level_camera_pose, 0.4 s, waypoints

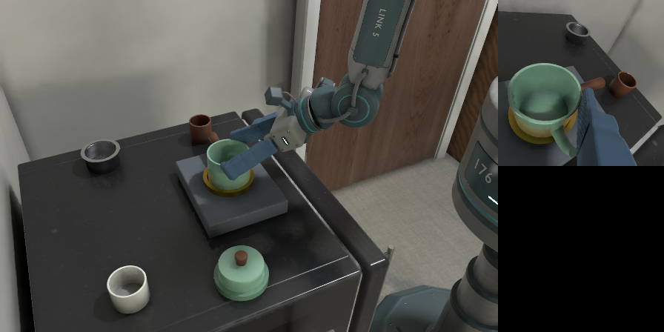R -19 530 717, -79 54 27, 29 -5 95, 90. Base. Camera 635, 0 64 77, 100 0 0
R495633429421554527529495595090 B500500500

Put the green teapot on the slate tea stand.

R495631430
